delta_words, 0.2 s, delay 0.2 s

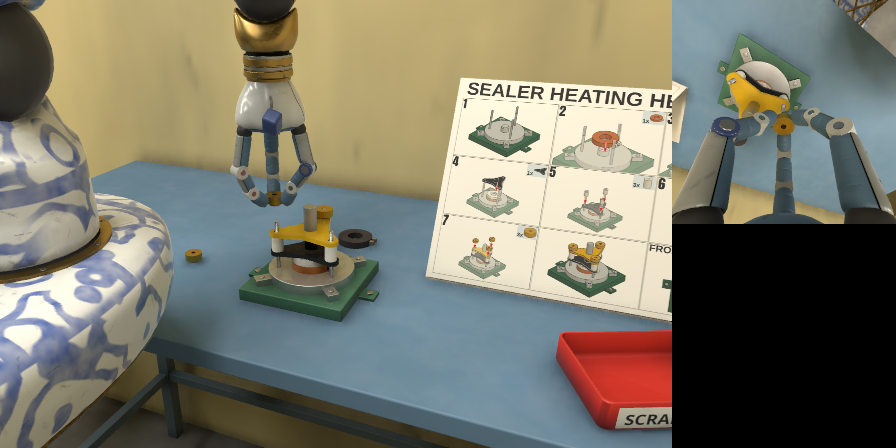R -82 263 719, 0 100 -1, -92 0 38, 20, tips 0 -17 146, 15 9 146, -16 9 146. Base. Camera 404, 0 39 92, 100 0 0

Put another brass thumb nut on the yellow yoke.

R right 1 down 19 near 1 tipaway 0 close 15t500508497i490495494m510495495 B500500500
